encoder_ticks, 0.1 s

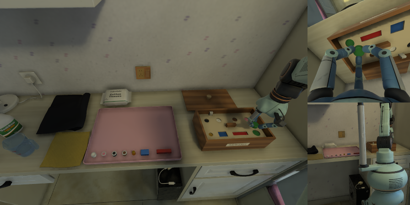R joints 33 16 99 7 57 -76, 393 -249 123, 0 1 -100, 76 65 0, 22, tips 0 -19 146, 17 9 146, -16 10 146. Torso joints 208. Base. Head -3 46. Camera 56 206 617, 70 -3 -72, -5 -100 0
2418,2230,3176,2129,2696,1180,22,0,-19,146,17,9,146,-16,10,146,208,0,0,2048,2016,2568

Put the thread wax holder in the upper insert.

2446,2260,3179,2130,2664,1150,7,0,-10,143,5,2,141,-6,4,141,208,0,0,2048,2015,2568
